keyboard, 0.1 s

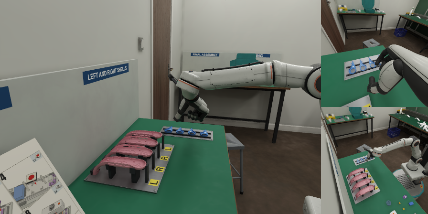R 122 350 958, -32 88 36, 77 2 63, 31, tips 23 30 159, 23 102 159, 9 62 105, -14 57 94, -30 55 85. Base. Camera 476, 0 29 96, 100 -1 0

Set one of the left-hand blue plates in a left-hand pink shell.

> d20 f1 w12 e3 x4 thumb -1 0 2
